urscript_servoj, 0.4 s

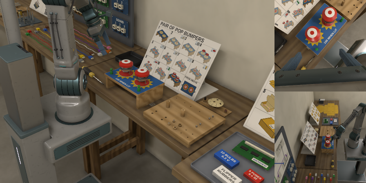R joints -47 -14 -5 133 -28 63 101, 326 114 208, 27 -29 -92, -71 -70 1, 110. Torso joints 512. Base. Camera -474 -1009 821, 56 63 -53, 75 -66 1
servoj([-0.8263, -0.2386, -0.0932, 2.3148, -0.4859, 1.1068, 1.7568])
rq_move(0)
set_torso([0.512])
set_base([0.000, 0.000, 0.0000])

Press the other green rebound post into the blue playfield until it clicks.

halt
